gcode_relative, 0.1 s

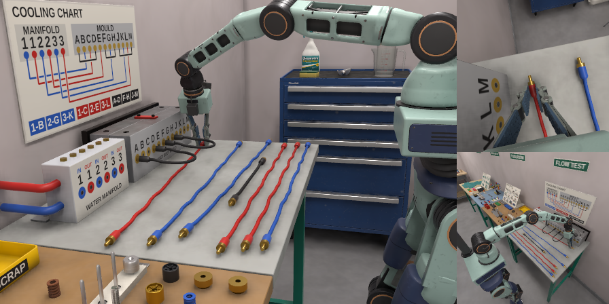R 690 -286 24, 2 -34 -94, -100 -8 1, 16. Base. Camera 185 1081 398, 28 -92 -28, -96 -28 -3

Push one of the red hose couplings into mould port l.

G91 G1 X-0.6 Y0.1 Z9.0 A0.0 B-0.1 C1.0 S0.0
